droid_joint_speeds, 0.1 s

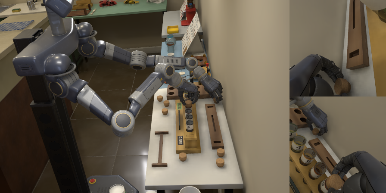R joints 20 62 -62 82 42 -76 25, 591 -35 153, -1 3 -100, 92 39 0, 25, tips 16 26 124, 24 67 125, 6 67 125, -10 43 56, -22 42 51. L joints 16 63 -48 24 82 -44 -86, 753 187 26, 39 7 -92, -49 86 -14, 29, tips 15 -23 125, 24 -67 126, 7 -67 126, -10 -40 66, -21 -39 60. Torso joints 592. Base. Camera 553 -1297 929, -11 86 -50, 99 7 -11

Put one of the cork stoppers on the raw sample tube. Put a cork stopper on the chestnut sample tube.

[0.00, 0.00, 0.00, 0.01, 0.00, -0.01, 0.01, 0.89, -0.018, -0.001, 0.001, 0.000, 0.000, 0.000, 0.000, 0.000, 0.000, 0.000, 0.000, 0.000, 0.000, 0.000, 0.000, 0.41, -0.12, -0.31, 1.00, -0.49, 0.05, 1.09, 0.85, 0.009, -0.061, -0.027, -0.009, 0.029, -0.008, 0.000, 0.028, -0.008, 0.000, 0.000, -0.020, -0.001, 0.001, -0.024, 0.000, 0.000, 0.000, 0.00]
